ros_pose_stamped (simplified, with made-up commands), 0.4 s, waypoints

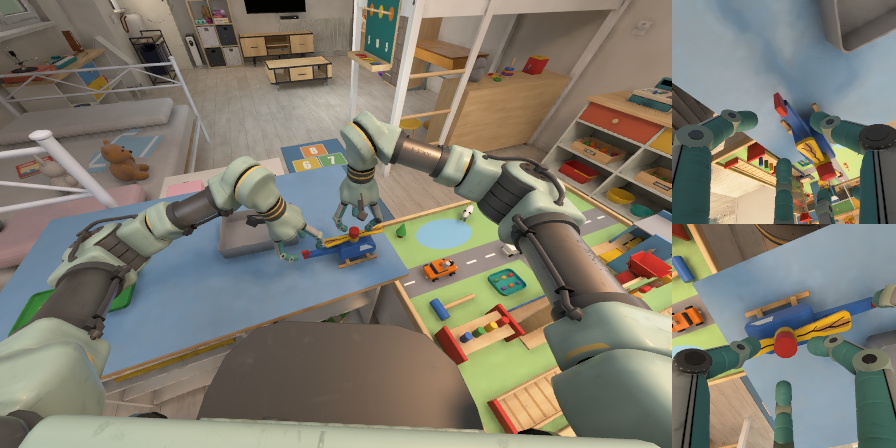R 517 -37 151, 0 0 -100, 47 88 0, 53, tips 0 -34 146, 30 17 146, -30 17 146. L 463 98 116, 11 -32 -94, 94 34 0, 59, tips 0 37 146, 33 -19 147, -33 -19 147. Base. Camera 106 3 595, 67 2 -74, 3 -100 0
right_pose: {position: {x: 0.5168, y: -0.0369, z: 0.1515}, orientation: {x: -0.245, y: -0.970, z: 0.000, w: 0.000}}
right_gripper: {position: 0.0534}
right_thumb: {thumb_x: 0.0000, thumb_y: -0.0344, thumb_z: 0.1461}
right_index: {index_x: 0.0304, index_y: 0.0170, index_z: 0.1462}
right_middle: {middle_x: -0.0304, middle_y: 0.0170, middle_z: 0.1462}
left_pose: {position: {x: 0.4627, y: 0.0978, z: 0.1164}, orientation: {x: 0.567, y: 0.805, z: -0.101, w: 0.141}}
left_gripper: {position: 0.0594}
left_thumb: {thumb_x: 0.0000, thumb_y: 0.0374, thumb_z: 0.1463}
left_index: {index_x: 0.0328, index_y: -0.0188, index_z: 0.1468}
left_middle: {middle_x: -0.0328, middle_y: -0.0190, middle_z: 0.1468}
base: {forward: 0.0000, left: 0.0000, turn_left: 0.000}

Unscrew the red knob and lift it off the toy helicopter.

right_pose: {position: {x: 0.5182, y: -0.0351, z: 0.1289}, orientation: {x: -0.245, y: -0.970, z: 0.000, w: 0.000}}
right_gripper: {position: 0.0449}
right_thumb: {thumb_x: 0.0000, thumb_y: -0.0304, thumb_z: 0.1461}
right_index: {index_x: 0.0264, index_y: 0.0150, index_z: 0.1462}
right_middle: {middle_x: -0.0264, middle_y: 0.0150, middle_z: 0.1462}
left_pose: {position: {x: 0.4682, y: 0.0853, z: 0.0878}, orientation: {x: 0.564, y: 0.807, z: -0.098, w: 0.144}}
left_gripper: {position: 0.0326}
left_thumb: {thumb_x: 0.0000, thumb_y: 0.0235, thumb_z: 0.1464}
left_index: {index_x: 0.0204, index_y: -0.0121, index_z: 0.1469}
left_middle: {middle_x: -0.0203, middle_y: -0.0123, middle_z: 0.1469}
